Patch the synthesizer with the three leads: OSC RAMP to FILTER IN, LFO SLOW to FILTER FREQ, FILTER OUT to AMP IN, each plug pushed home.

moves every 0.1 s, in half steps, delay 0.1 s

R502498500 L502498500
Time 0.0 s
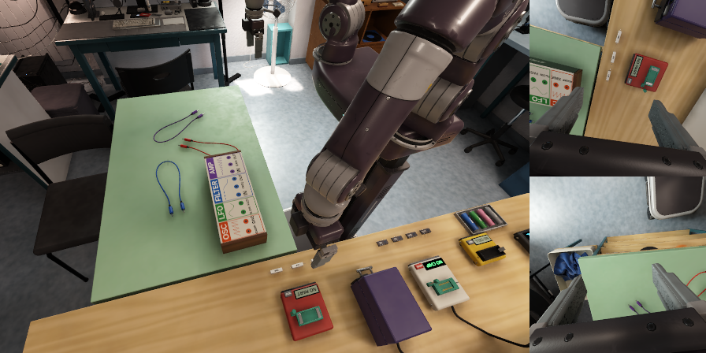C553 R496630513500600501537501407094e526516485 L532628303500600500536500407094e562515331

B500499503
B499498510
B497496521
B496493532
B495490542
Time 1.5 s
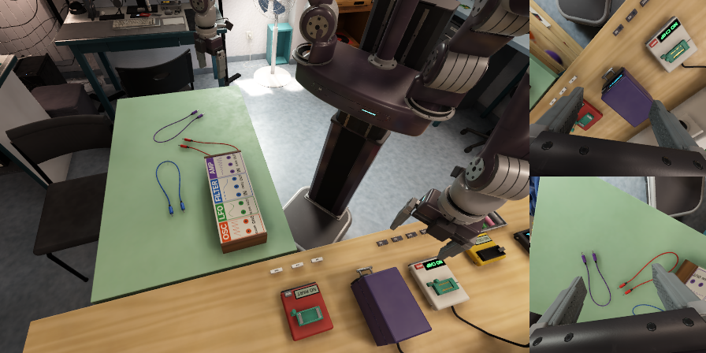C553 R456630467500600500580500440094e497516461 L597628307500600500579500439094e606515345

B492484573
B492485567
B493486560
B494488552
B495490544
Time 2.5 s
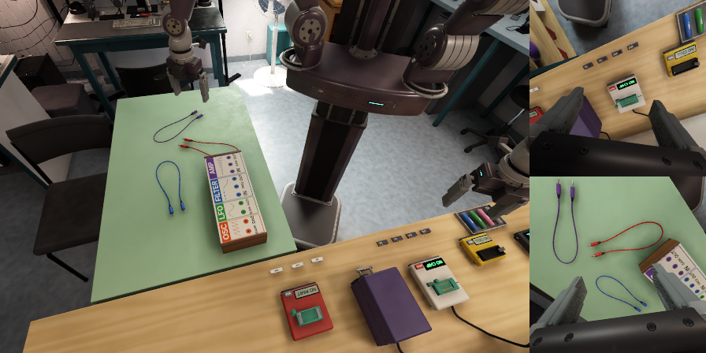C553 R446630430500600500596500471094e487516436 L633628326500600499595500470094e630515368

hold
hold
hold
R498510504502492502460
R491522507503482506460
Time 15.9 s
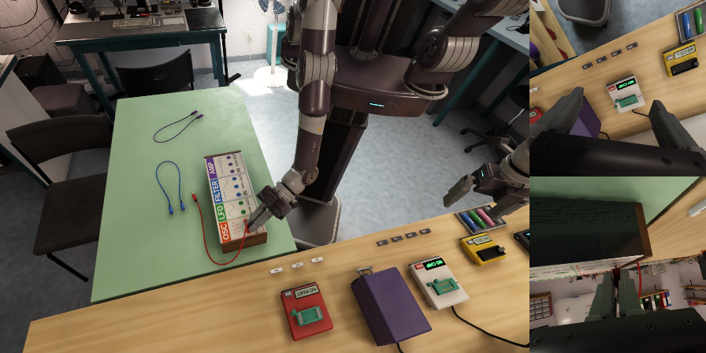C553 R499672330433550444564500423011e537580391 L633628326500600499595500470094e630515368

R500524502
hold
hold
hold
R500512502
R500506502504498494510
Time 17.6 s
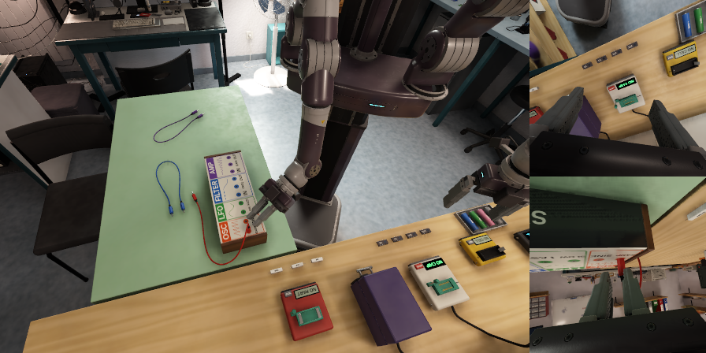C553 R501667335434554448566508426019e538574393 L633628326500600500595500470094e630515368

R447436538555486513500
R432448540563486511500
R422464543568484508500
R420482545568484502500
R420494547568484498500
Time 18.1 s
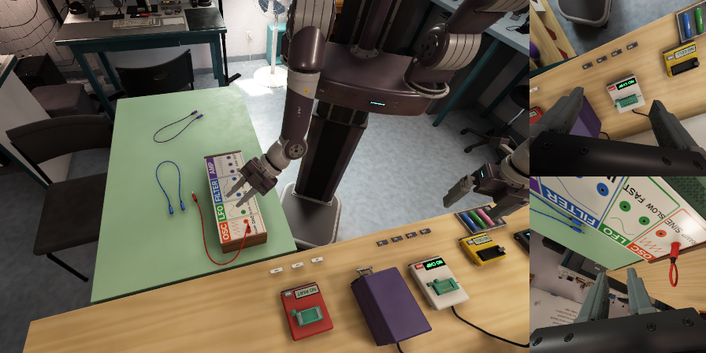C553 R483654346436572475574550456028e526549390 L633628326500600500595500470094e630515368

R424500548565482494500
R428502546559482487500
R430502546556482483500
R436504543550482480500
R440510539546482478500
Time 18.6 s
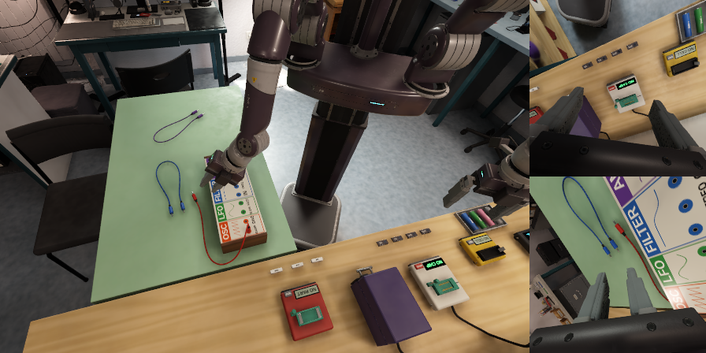C553 R465655357447585506585553498028e509544383 L633628326500600500595500470094e630515368

R449522536542480476500
R455538532541476471500
R461554529537472467500
R466566527535470463500
R472572524531472465500
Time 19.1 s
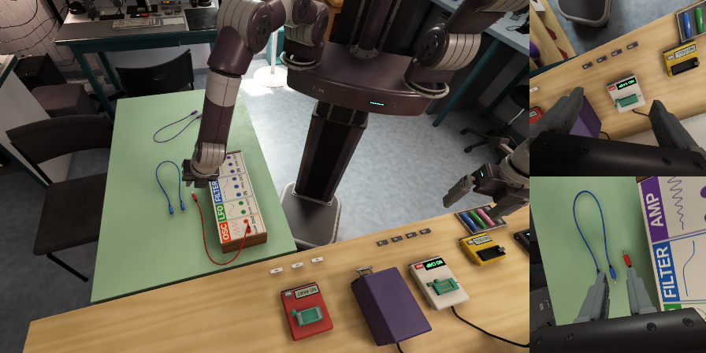C553 R453664364465590526592527530028e496552381 L633628326500600499595500470094e630515368

R476570520525476468500
R485564515516482475500
R491554509507488485500
R496538506503494494500
R500522502
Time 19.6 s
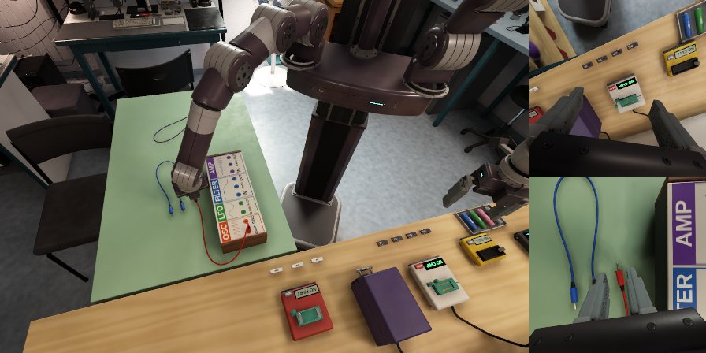C553 R448682368481591537588499547028e487577381 L633628326500600499595500470094e630515368

R502510500
hold
hold
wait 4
R502496500
hold
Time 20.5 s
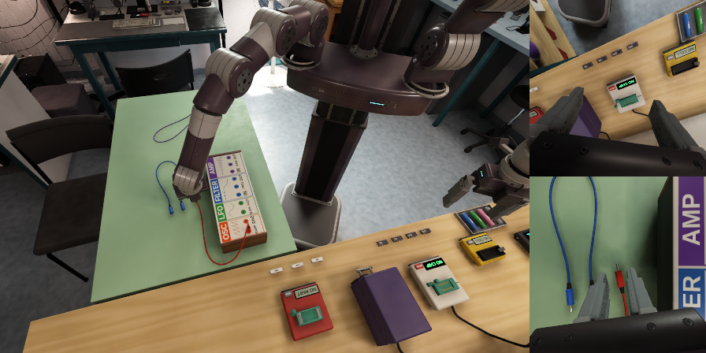C553 R448684368481591537588500547028e487578381 L633628326500600500595500470094e630515368

hold
hold
R504508500498496500500
R504520498498494500500
R504526498498494500500
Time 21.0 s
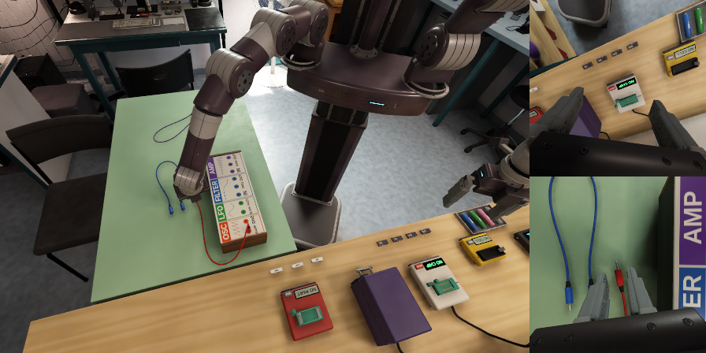C553 R449686367480591536587500549028e488579381 L633628326500600500595500470094e630515368

R504526498
R502520500
R502512502
R502504502
R502502502
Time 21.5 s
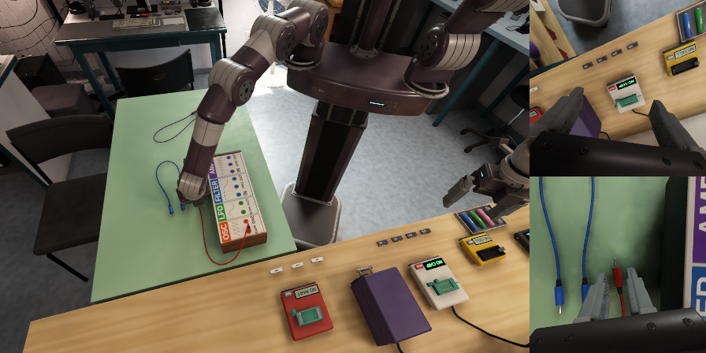C553 R449690367479591535586500550027e488584381 L633628326500600500595500470094e630515368

R502502502500500500472
hold
hold
hold
hold
hold
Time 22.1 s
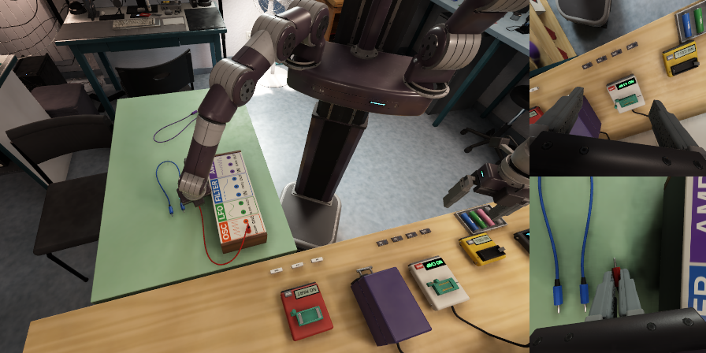C553 R449690367480591535586500550010e488584381 L633628326500600500595500470094e630515368

R498490502
R500478502496504500500
R508458503490512495500
R516442501485524491500
R526428500477538484500
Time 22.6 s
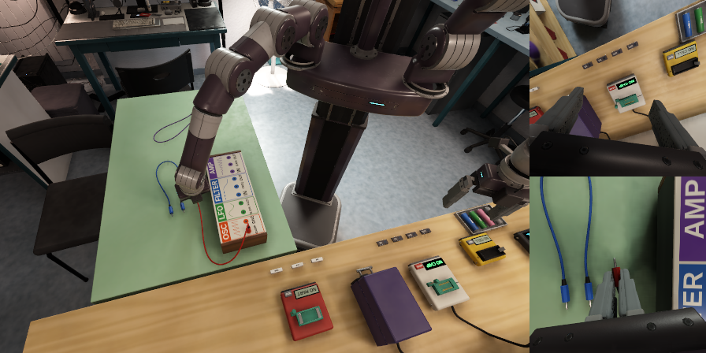C553 R451683366485594531591501542010e486573382 L633628326500600500595500470094e630515368

R532424501471548481500
R532420499467552485500
R530418497465552491500
R526418498464546503500
R524418498464540517500
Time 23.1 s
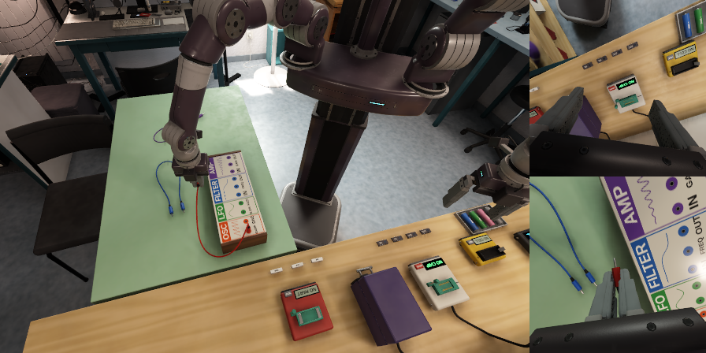C553 R457665366501600506600499504010e484552389 L633628326500600500595500470094e630515368

R526422498464536525500
R528430498462534527500
R532450501460530523500
R536470501460526521500
R540486501462522519500
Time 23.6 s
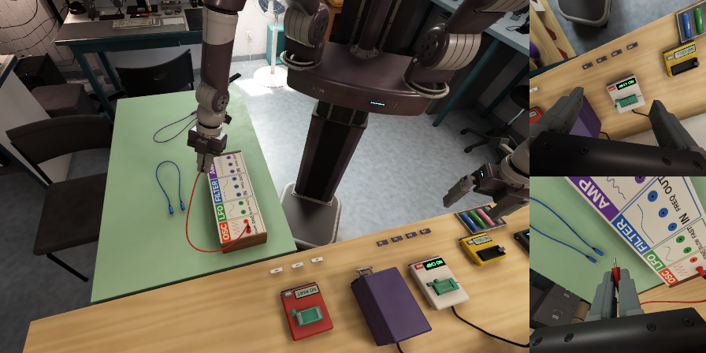C553 R465648365477594474594515470010e494529398 L633628326500600500595500470094e630515368

R542492502462518517500
R546494502463518515500
R552494504465518515500
R557498509468520517500e544542454 Le500500502
R561506511472522520500e527528468 Le501496494
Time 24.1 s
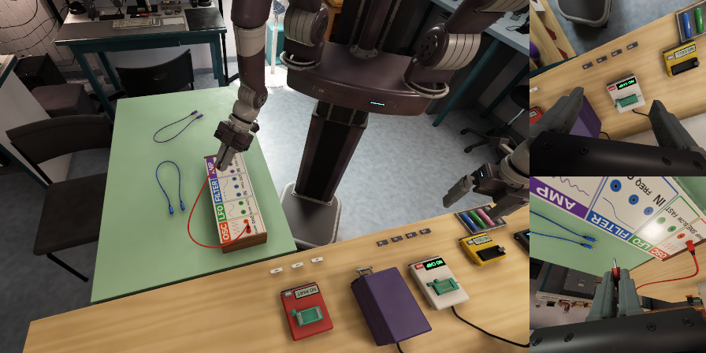C553 R479646366455575451583515447010e505533394 L633628326500600499595500470094e630515368

R561522511470524522500e588590429
R559538509466526523500e607620419 Le500502498
R551552508462524521500
R540556505461520515500
R522552500467514509500
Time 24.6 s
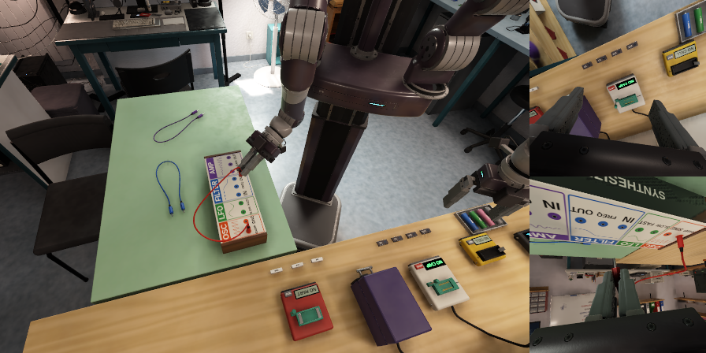C553 R492655368435552444569509428010e525556380 L633628326500600500595500470094e630515368

R503544490476510504500
R485534483488504501500
R474524478496500500500
R475516482
R485510489
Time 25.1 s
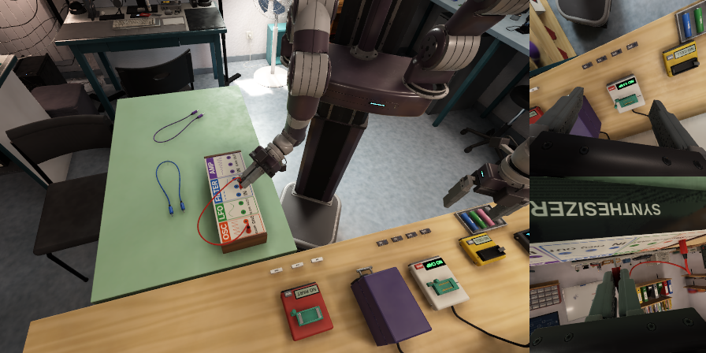C553 R490664364430540441564500423010e531575378 L633628326500600500595500470094e630515368

R494504497500500500500
hold
hold
hold
hold
hold
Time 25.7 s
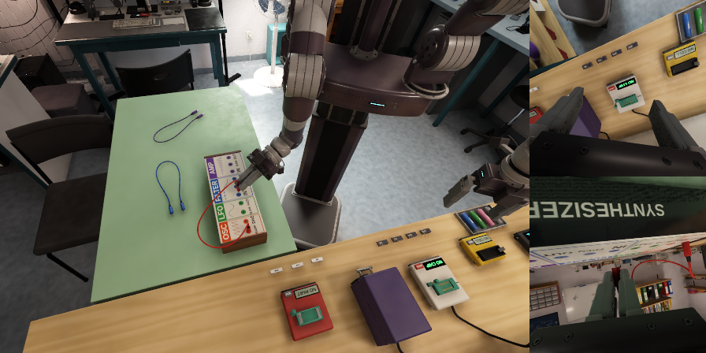C553 R489665363430541441564500423010e528576378 L633628326500600500595500470094e630515368

hold
hold
R498500502
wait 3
R502504500
R502508498
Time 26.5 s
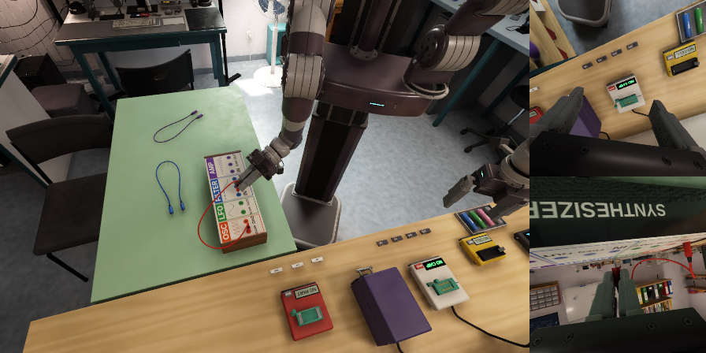C553 R488665363430541441564500423010e528576378 L633628326500600500595500470094e630515368

R500510498
R500508502
R500506502
R500506502
hold
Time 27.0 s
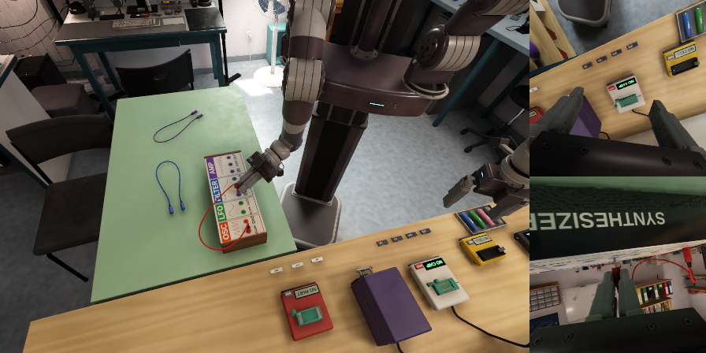C553 R489668362430541441564500423010e528578378 L633628326500600500595500470094e630515368

hold
hold
hold
hold
R500504502
R500508502
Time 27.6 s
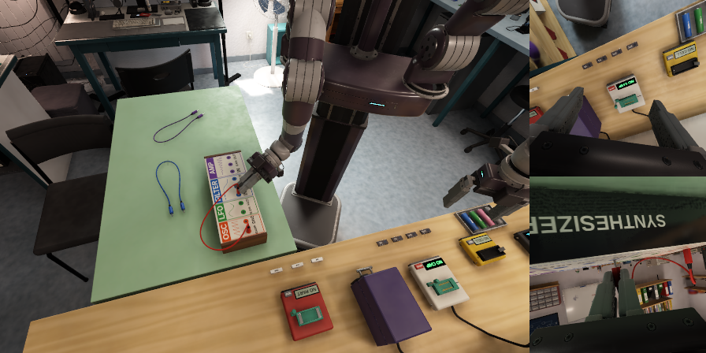C553 R489669362430540441564500423010e528579378 L633628326500600500595500470094e630515368

R500512502
R500516502
R502518502
R502520502
R502520502
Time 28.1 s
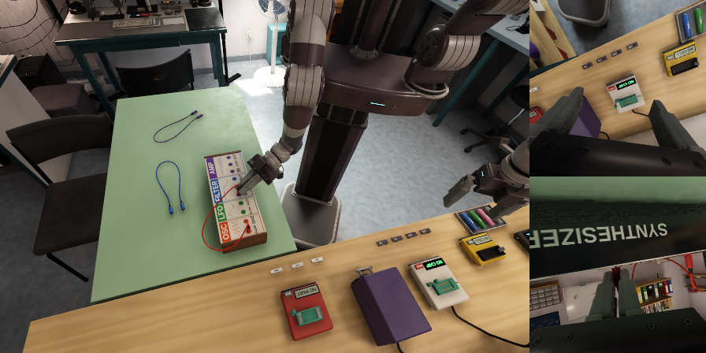C553 R489671362429539441564501423010e529582378 L633628326500600499595500470094e630515368

R502520504
hold
R502520504
hold
hold
R500510502
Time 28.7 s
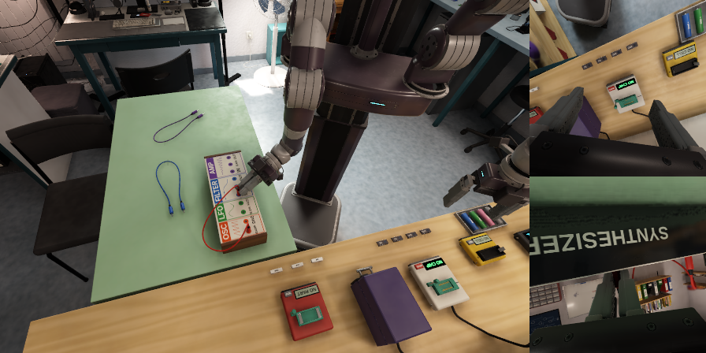C553 R489672362428537441564501423010e529584378 L633628326500600499595500470094e630515368

R500504502505498492510
R500504502504500494509
R500500502
hold
hold
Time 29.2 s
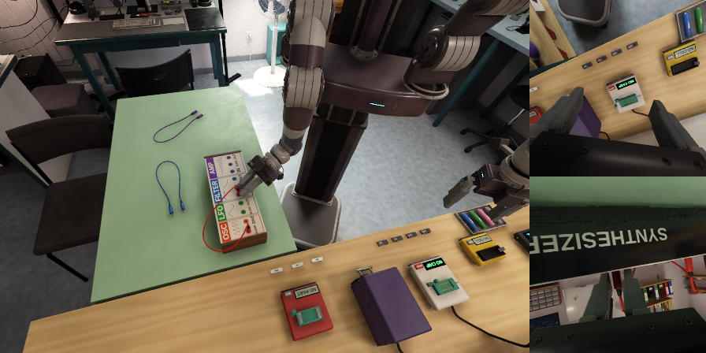C553 R489672362429540442564501423019e529583378 L633628326500600500595500470094e630515368

hold
hold
hold
R505494506
R511488513498500498500
R511474517497502492500
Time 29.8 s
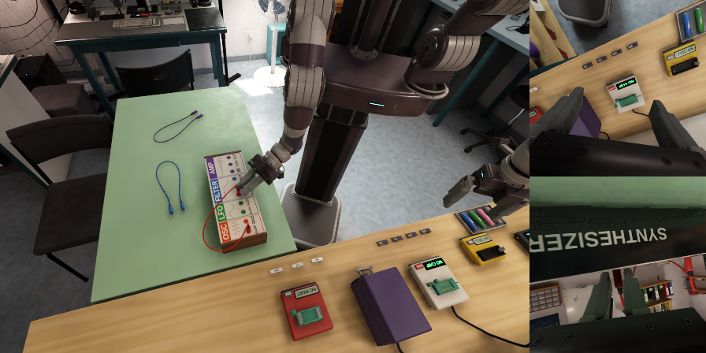C553 R490671363430541442564501423019e529582378 L633628326500600500595500470094e630515368

R504460518497508486500
R485446511494514473500
R466436501489520461509
R448438496484526450500
R438450495483530446500
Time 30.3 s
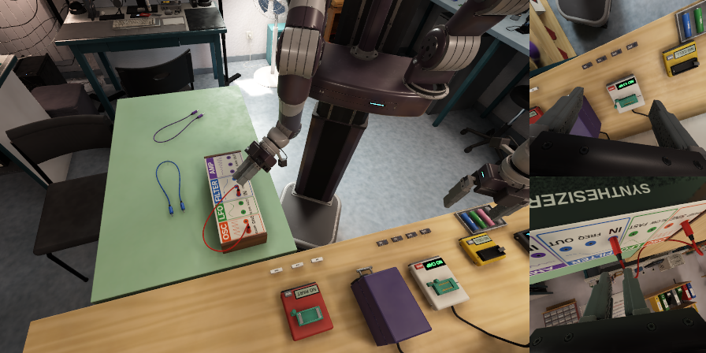C553 R485657365436556448549477416019e519558381 L633628326500600500595500470094e630515368

R432468492481534444500
R433484490479536442500
R433496490481536444500
R433500490485536446500
R438500495494536451500
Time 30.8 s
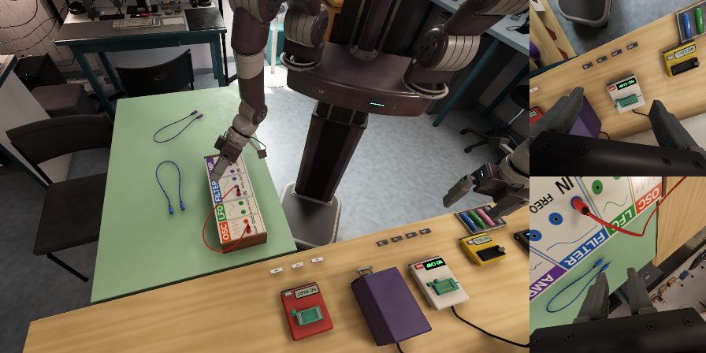C553 R467654362455576454501448414028e498541394 L633628326500600500595500470094e630515368

R444502497502536454500
R450502498510536459500
R452504498517536461500
R456508500521534464500
R460516503521534464500e461524485 Le500500500
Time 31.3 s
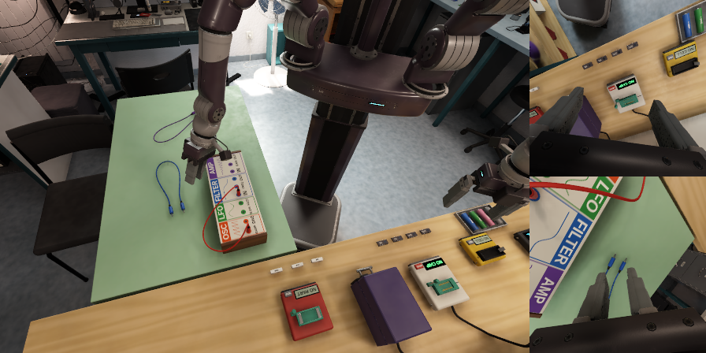C553 R454655361473592472459462417028e491538397 L633628326500600500595500470094e630515368

R464530501519536464500
R470544499513538463500
R474552498501540464500
R476554494487544465500
R477556490479544466500
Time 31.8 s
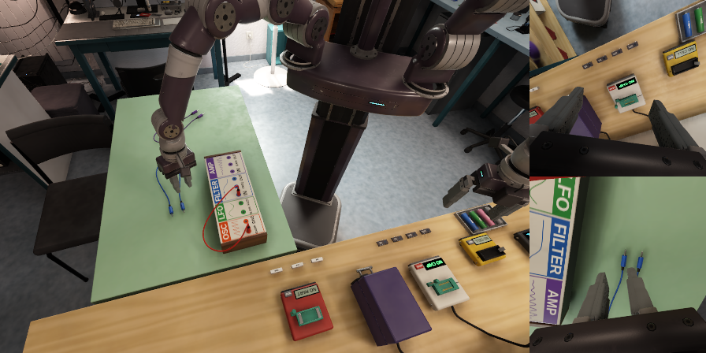C553 R445666360499599486424490436028e479551395 L633628326500600500595500470094e630515368

R477556488474540470500
R485554493478530478500
R490550495485520489500
R496538498492510495500
R502526500
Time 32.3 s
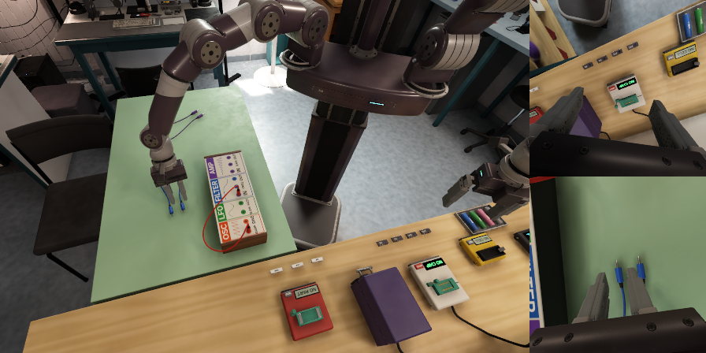C553 R440681358513594469408500461028e470572400 L633628326500600499595500470094e630515368

R504512502
hold
hold
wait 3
R504498500
hold
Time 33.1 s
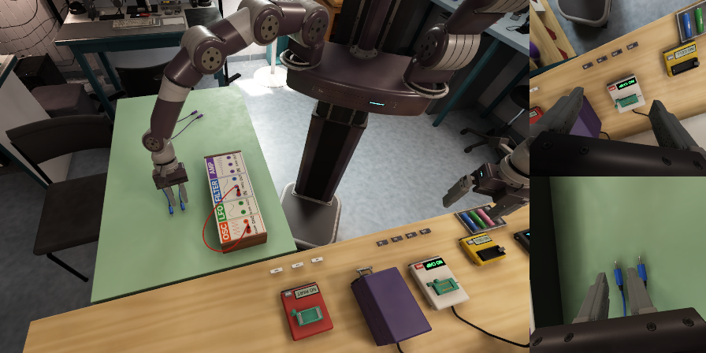C553 R440683358513594468408500461028e470575401 L633628326500600500595500470094e630515368

hold
R502496502
hold
R502504504500498500500
R499514508500496500500
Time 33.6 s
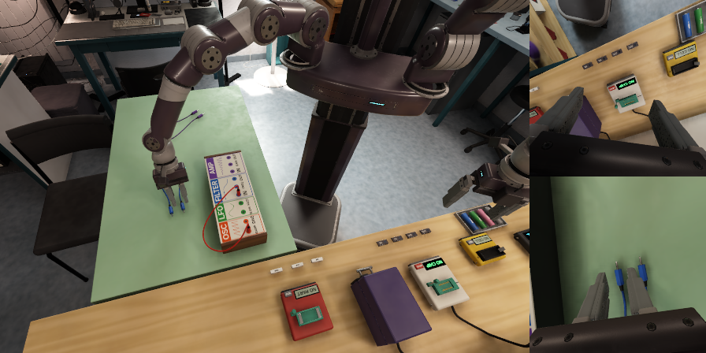C553 R440683358513594468408500461028e470575401 L633628326500600500595500470094e630515368

R497524510500496500500
R497528508
R500526504500498500500
R500516502
R502508502
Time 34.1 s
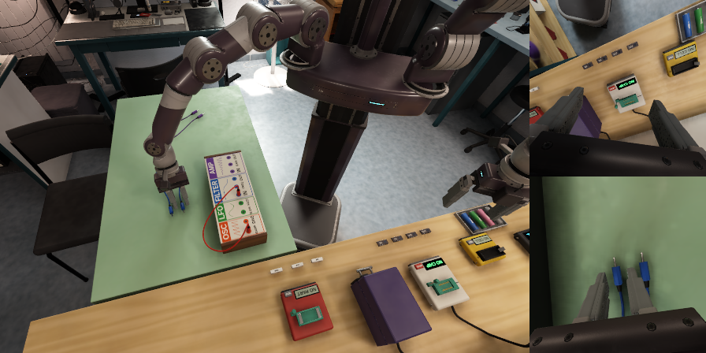C553 R439690359515594469409500458028e470583402 L633628326500600500595500470094e630515368

hold
hold
R502498500500500500472
hold
hold
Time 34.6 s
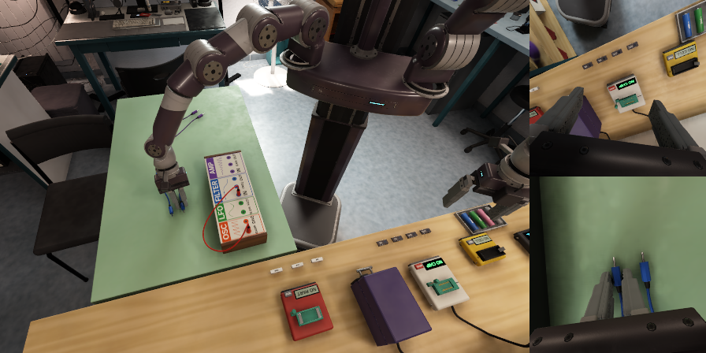C553 R439691359515594469409500458011e470584402 L633628326500600500595500470094e630515368

R502498502
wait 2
R504488502
R504476502502498502500
R508458505507490509500
R513440509515484515500
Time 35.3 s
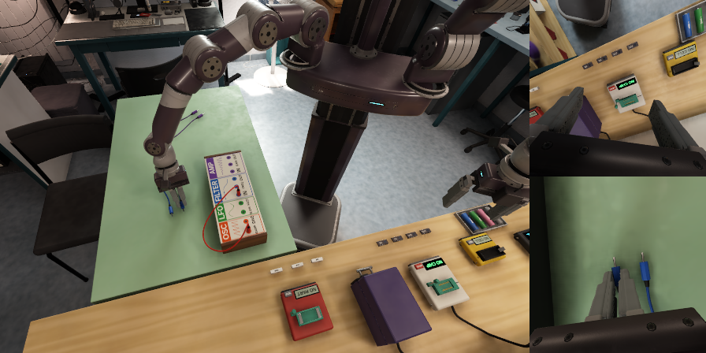C553 R440686359513595471410499456010e470578401 L633628326500600500595500470094e630515368

R519426514522474524500
R523420518526468530500
R523418516519466534500
R521418512509468537500
R523420508497472538500
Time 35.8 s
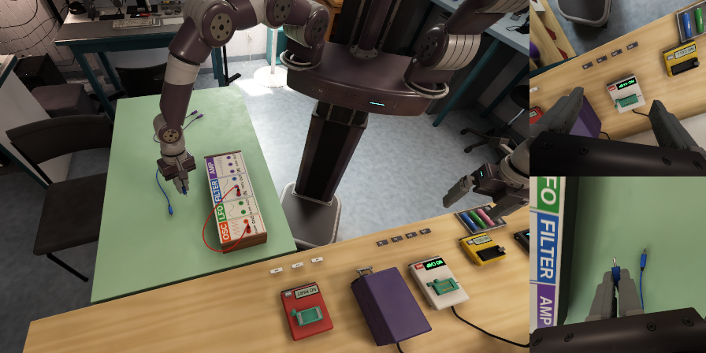C553 R444668362494599486425486435010e477556396 L633628326500600500595500470094e630515368

R528422506485474537500
R532438507481474536500
R535458509479474536500
R540476507479476534500
R543488508483476535500
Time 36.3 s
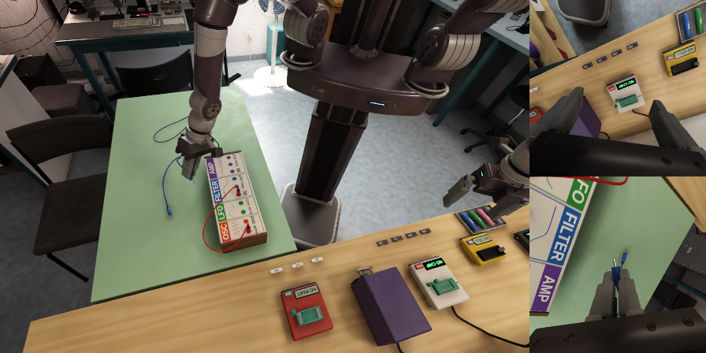C553 R454652364464587465456452424010e490536399 L633628326500600500595500470094e630515368

R551496512495476538500
R559496517506474543500
R564496522518472548500
R570496526530472551500
R572496526534470553500
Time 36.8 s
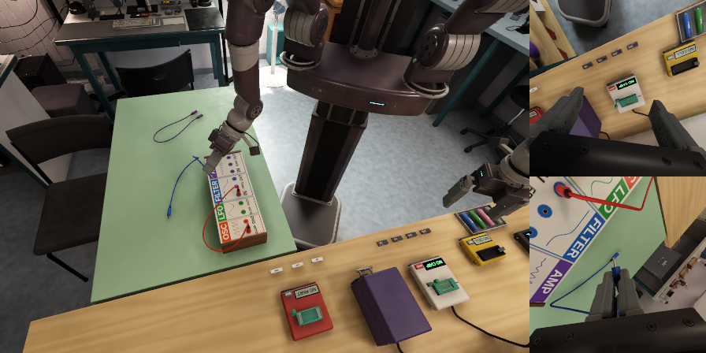C553 R467651368445573460493447415010e499539394 L633628326500600500595500470094e630515368

R572498524533470555500
R572504524531470557500
R570512522527468557500
R565522520523470554500
R553530515518474548500
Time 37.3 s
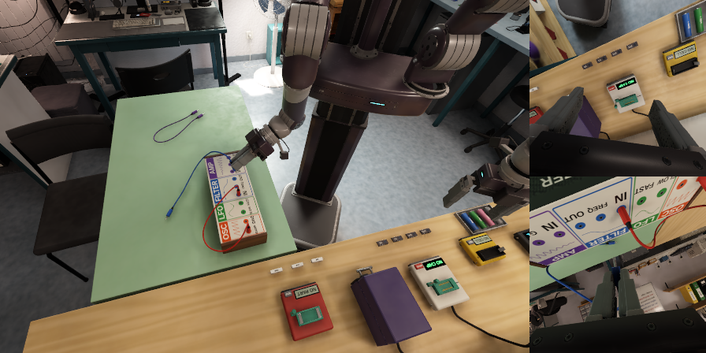C553 R488652374423548458540485410010e532559378 L633628326500600500595500470094e630515368

R532534507513480537500
R506532497506486525500
R483528488503492512500
R471522483
R473514486
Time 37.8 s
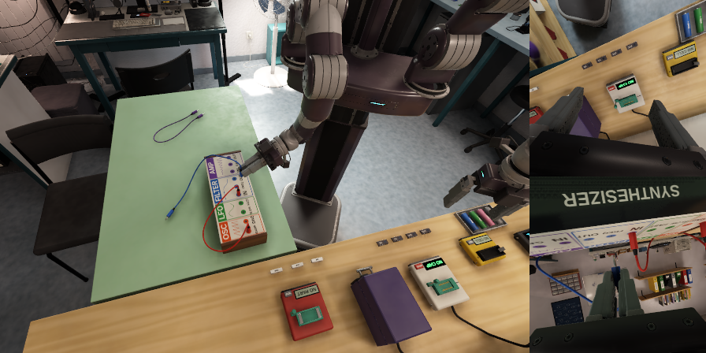C553 R489660372419534451552500414010e537576377 L633628326500600500595500470094e630515368

R483508492
R492504497
hold
hold
hold
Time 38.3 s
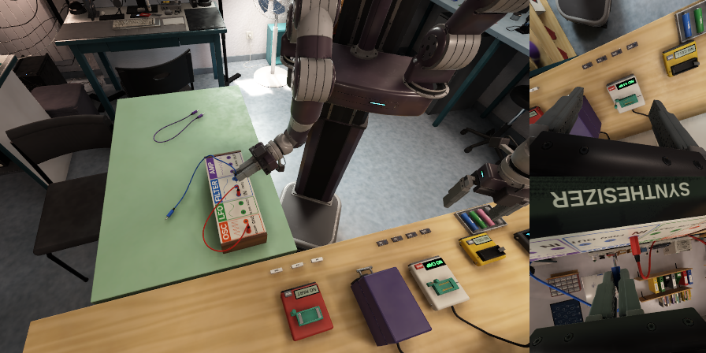C553 R487662370420534451552500414010e534577376 L633628326500600500595500470094e630515368

R500498502
hold
hold
R498498504
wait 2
R500500502
hold
R500504502
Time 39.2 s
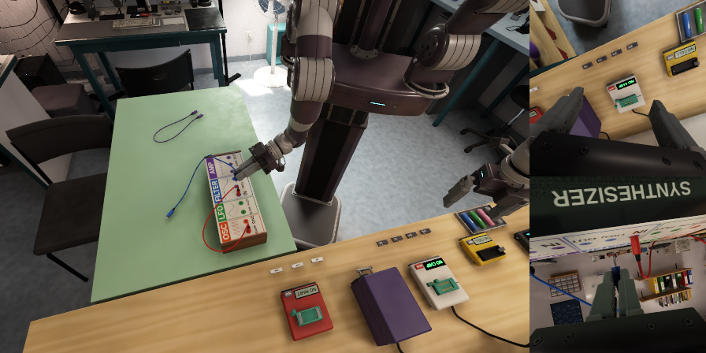C553 R486662371420534451552500414010e533577376 L633628326500600500595500470094e630515368

R500510502
R498518502
R498522500
R498522502
R500514502
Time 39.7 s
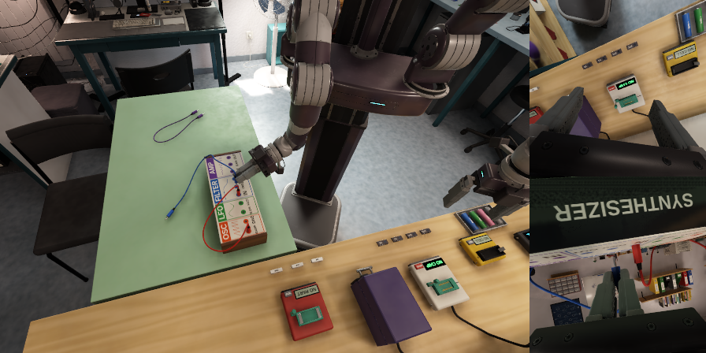C553 R486665370419534452552500414010e533581377 L633628326500600500595500470094e630515368

R500510502
R500506502
R500504502
hold
hold
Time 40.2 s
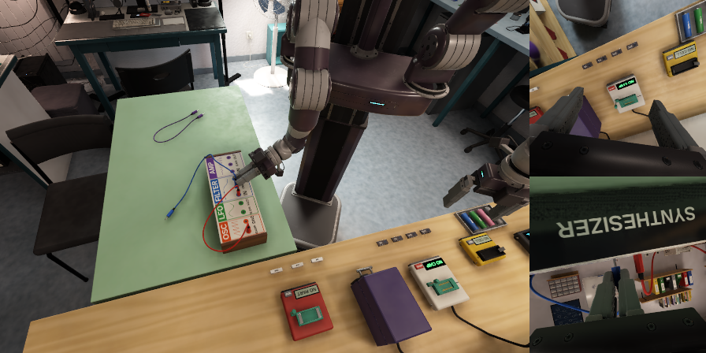C553 R486668370419534451552500414010e533584377 L633628326500600500595500470094e630515368

R500508502
R500514502
R502518502
R502520502
R502524502
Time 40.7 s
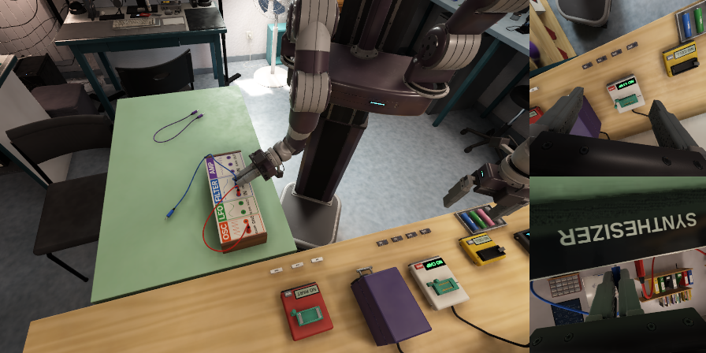C553 R486670370419533452551500414010e533586377 L633628326500600500595500470094e630515368

R502526502
hold
hold
R500516502
hold
hold
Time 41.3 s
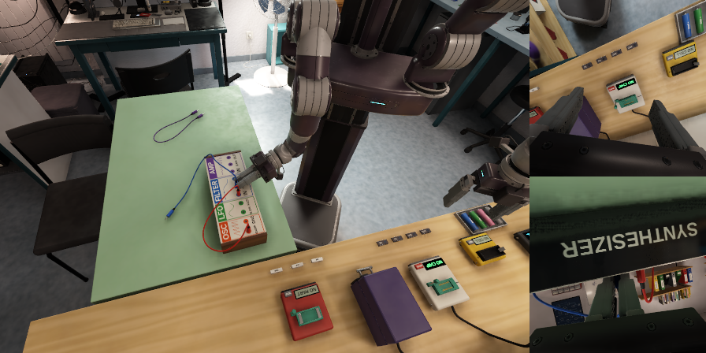C553 R487672371418531451551500414010e534589377 L633628326500600499595500470094e630515368

R500510502
R500506502503498492510
R500504502503498494509
R500504504
hold
hold
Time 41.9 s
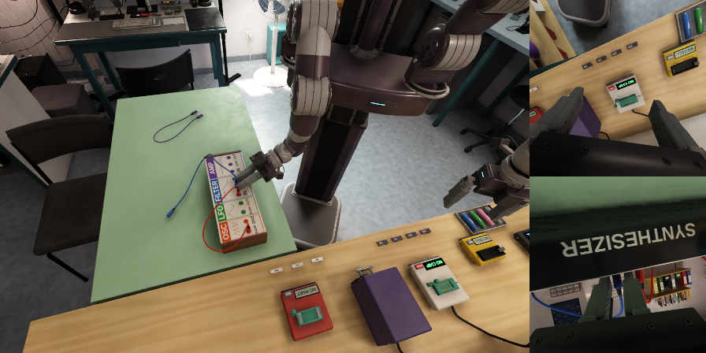C553 R487672370419533451552500415019e534588377 L633628326500600500595500470094e630515368

hold
hold
R505500506
R511492511500502498500
R513480513497506494500
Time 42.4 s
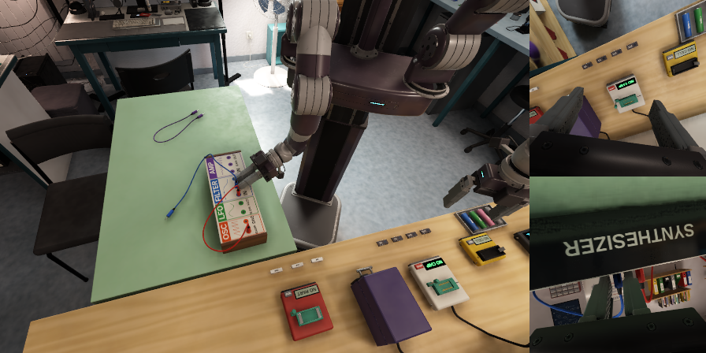C553 R488672371419533451552500415019e535588377 L633628326500600500595500470094e630515368

R511466513491508485500
R496452506484514475500
R476444498477520464509
R461442491472526455500
R451448486468530451500
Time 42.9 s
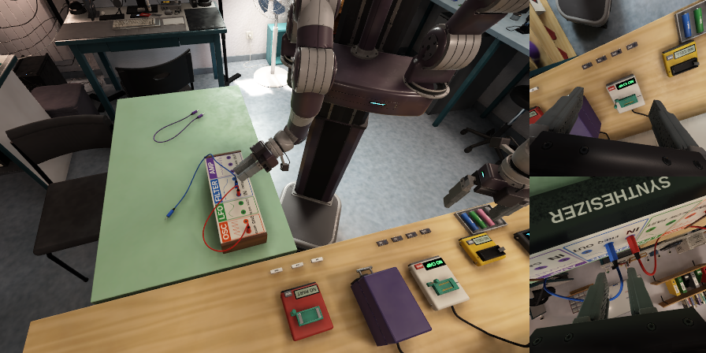C553 R486661372422545456539478410028e533572377 L633628326500600500595500470094e630515368

R447462483466532451500
R447476481466532451500
R446488479464534451500
R446498479464536453500
R448502479464536453500
